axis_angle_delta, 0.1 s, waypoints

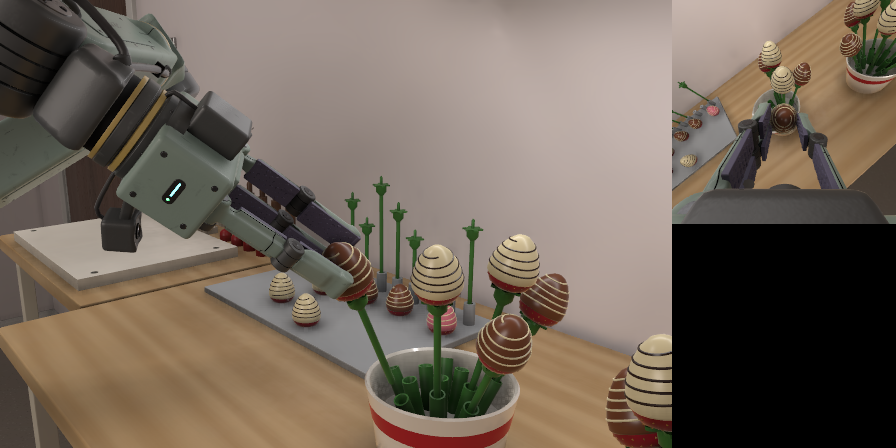R 514 -423 221, 73 -30 -62, -56 -78 -28, 31. Base. Camera 241 -784 358, 60 76 -24, 78 -62 -1

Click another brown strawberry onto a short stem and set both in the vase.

position: -0.3 -0.4 -0.1; rotation: -0.64 -0.41 -0.64 0.2; gripper: 2.7
base: -0.1 0.0 0.0
